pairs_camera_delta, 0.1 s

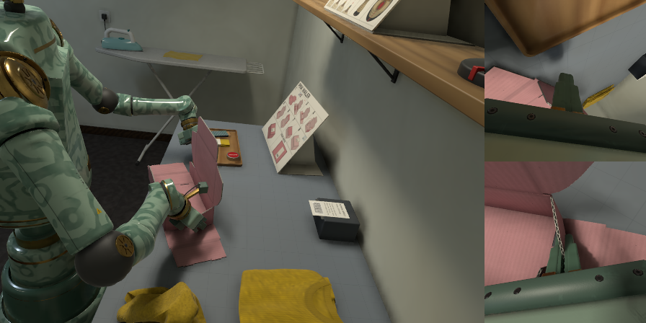R -123 188 1006, 35 49 80, 71 43 -57, 2. L -159 -11 1286, 30 95 -9, 86 -31 -41, 0. Base. Camera 695, 11 -86 -49

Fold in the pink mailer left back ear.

R: position x=-3 y=+9 z=+4 rotation rx=-0.6 ry=-0.1 rz=-0.1 grip=-2 | L: position x=+18 y=+14 z=-7 rotation rx=-1.0 ry=-2.7 rz=-0.6 | base forward=+0 left=+0 turn_left=+0.0
